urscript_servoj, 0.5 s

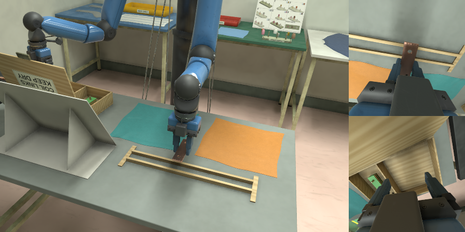R joints 12 16 94 0 -111 -12, 517 -312 145, 0 0 -100, 0 -100 0, 94. L joints 24 14 86 0 -100 -6, 488 397 82, 0 0 -100, 30 -95 0, 32. Torso joints 766. Base. Camera 1152 816 672, -71 -49 -51, -59 80 5
servoj([0.2168, 0.2843, 1.6454, -0.0004, -1.9300, -0.2168]) # right
rq_move(0) # right
servoj([0.4166, 0.2520, 1.4928, -0.0006, -1.7414, -0.1069]) # left
rq_move(170) # left
set_torso([0.766])
set_base([0.000, 0.000, 0.0000])

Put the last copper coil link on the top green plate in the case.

servoj([0.2177, 0.2832, 1.6471, 0.0002, -1.9301, -0.2176]) # right
servoj([0.1967, 0.1388, 1.6645, -0.0047, -1.7983, 0.0963]) # left
rq_move(195) # left
set_base([0.000, 0.000, 0.0001])
